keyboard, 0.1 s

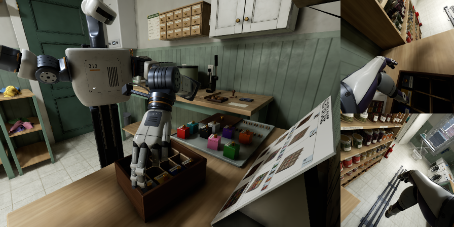R -495 21 318, 0 100 0, -57 0 -82, 96, tips 15 -12 123, 21 106 124, 4 106 125, -13 107 122, -28 104 102. L -57 245 324, -1 100 0, 24 0 97, 96, tips 15 11 123, 23 -105 125, 5 -99 126, -10 -40 66, -21 -39 59. Base. Camera 376, 0 32 95, 100 1 0

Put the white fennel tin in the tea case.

L> index 0 1 1 middle 0 3 0
